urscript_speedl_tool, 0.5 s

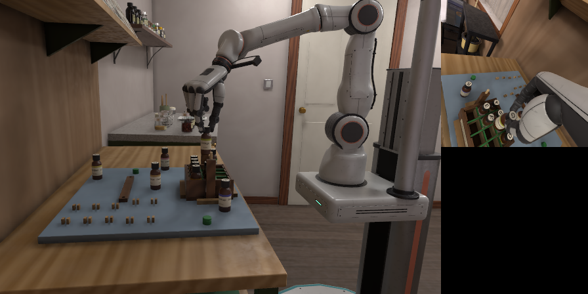R -41 143 977, -1 100 -2, -70 -2 -71, 7, tips 21 46 176, 23 85 178, 10 64 89, -14 61 80, -31 59 72. Base. Camera 365, 1 21 98, 100 -2 0

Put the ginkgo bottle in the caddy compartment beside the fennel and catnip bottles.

speedl(in_tool([-0.008, -0.013, 0.077, 0.00, 0.00, 0.00]), a=5)
rq_move(255)
set_thumb([0.000, 0.000, 0.000])
set_index([0.000, 0.000, 0.000])
set_middle([0.000, 0.000, 0.000])
set_ring([0.000, 0.000, 0.000])
set_little([0.000, 0.000, 0.000])
set_base([0.000, 0.000, 0.000])
